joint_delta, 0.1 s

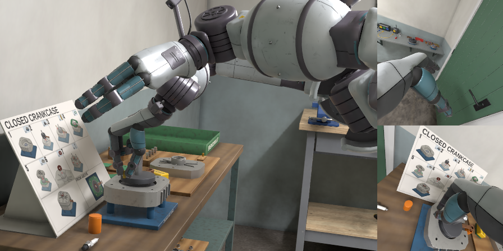R joints 122 13 -97 114 56 -98 112, 630 148 1001, 4 -1 -100, 98 -21 4, 0, tips 24 43 153, 25 67 155, 9 56 78. L joints 79 113 -41 138 50 -79 153, 531 590 1238, 79 5 -61, 9 -100 3, 119, tips 21 14 152, 30 -130 154, 6 -130 154. Torso joints 436. Base. Camera 157 1553 1380, 22 -96 -17, -97 -23 7

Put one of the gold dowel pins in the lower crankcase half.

R495501496502494501503501t500506498i501494498m500499501 L500500501500500499500500t500500500i500500500m500500500 B500500500
